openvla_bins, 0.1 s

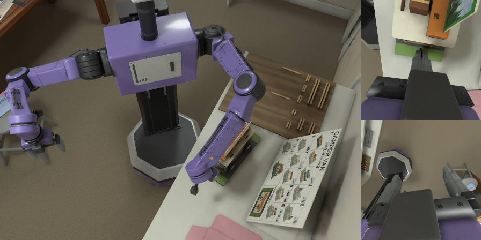R -489 115 1177, 3 49 87, -97 22 -9, 94. L 126 195 1284, 30 10 95, 77 56 -31, 3. Base. Camera 1298, -3 -49 -87

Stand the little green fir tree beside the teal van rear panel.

128 128 128 128 128 128 255 128 128 125 136 128 128 1 128 128 128
